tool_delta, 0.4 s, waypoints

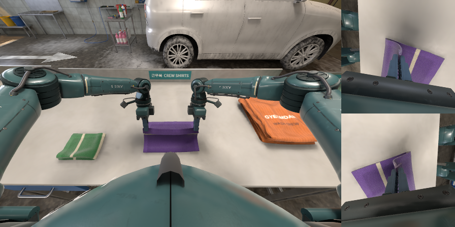R 124 483 341, 0 92 -39, 0 -39 -92, 4. L -121 484 339, 1 92 -40, -1 40 92, 4. Base. Head 0 48. Camera 1394, 0 74 67, 100 0 0

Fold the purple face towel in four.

R499466509490501499496 L501534509510501500496 B500500500 E499500
